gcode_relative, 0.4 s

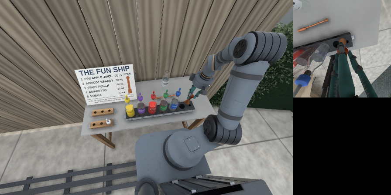R 404 -223 171, 2 7 -100, 45 -89 -5, 39. Camera 9 158 840, 54 -8 -84, -15 -99 0

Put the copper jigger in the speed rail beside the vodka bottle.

G91 G1 X-12.6 Y33.6 Z-12.4 A0.0 B0.0 C0.0 S28.4
